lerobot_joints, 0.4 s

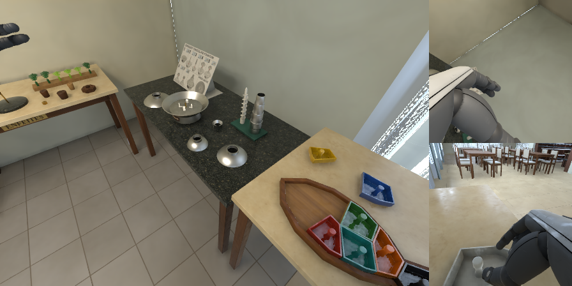R joints -9 10 36 115 -38 -113 135, 155 -589 77, 10 -60 -79, -99 -16 0, 22, tips 15 21 124, 15 73 126, 6 44 74. L joints -1 44 62 131 94 -61 88, 365 400 529, 54 -83 17, -84 -53 9, 96, tips 15 12 123, 21 -106 124, 4 -106 125. Torso joints 387. Base. Camera 124 17 609, 71 15 -69, 20 -98 0
{"right_j1.pos": -8.9, "right_j2.pos": 9.7, "right_j3.pos": 35.7, "right_j4.pos": 115.4, "right_j5.pos": -38.2, "right_j6.pos": -112.6, "right_j7.pos": 134.8, "right_grip.pos": 23, "right_thumb_x.pos": 15.2, "right_thumb_y.pos": 21.4, "right_thumb_z.pos": 124.4, "right_index_x.pos": 15.2, "right_index_y.pos": 72.6, "right_index_z.pos": 125.7, "right_middle_x.pos": 6.0, "right_middle_y.pos": 43.7, "right_middle_z.pos": 73.7, "left_j1.pos": -1.1, "left_j2.pos": 43.5, "left_j3.pos": 61.7, "left_j4.pos": 130.8, "left_j5.pos": 93.8, "left_j6.pos": -61.5, "left_j7.pos": 88.4, "left_grip.pos": 100, "left_thumb_x.pos": 15.1, "left_thumb_y.pos": 11.9, "left_thumb_z.pos": 123.1, "left_index_x.pos": 21.2, "left_index_y.pos": -105.6, "left_index_z.pos": 124.3, "left_middle_x.pos": 4.1, "left_middle_y.pos": -106.2, "left_middle_z.pos": 125.3, "t1.pos": 387.4, "forward.pos": 0.0, "left.pos": 0.0, "turn_left.pos": 0.0}

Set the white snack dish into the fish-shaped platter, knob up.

{"right_j1.pos": -7.4, "right_j2.pos": 10.9, "right_j3.pos": 37.2, "right_j4.pos": 108.5, "right_j5.pos": -36.8, "right_j6.pos": -107.6, "right_j7.pos": 136.7, "right_grip.pos": 13, "right_thumb_x.pos": 15.3, "right_thumb_y.pos": 27.7, "right_thumb_z.pos": 124.4, "right_index_x.pos": 15.2, "right_index_y.pos": 64.9, "right_index_z.pos": 125.7, "right_middle_x.pos": 6.0, "right_middle_y.pos": 43.8, "right_middle_z.pos": 74.0, "left_j1.pos": -1.1, "left_j2.pos": 43.5, "left_j3.pos": 61.7, "left_j4.pos": 130.8, "left_j5.pos": 93.9, "left_j6.pos": -61.5, "left_j7.pos": 88.3, "left_grip.pos": 100, "left_thumb_x.pos": 15.1, "left_thumb_y.pos": 11.9, "left_thumb_z.pos": 123.1, "left_index_x.pos": 21.2, "left_index_y.pos": -105.6, "left_index_z.pos": 124.3, "left_middle_x.pos": 4.1, "left_middle_y.pos": -106.1, "left_middle_z.pos": 125.3, "t1.pos": 387.4, "forward.pos": -0.1, "left.pos": -0.3, "turn_left.pos": 0.0}
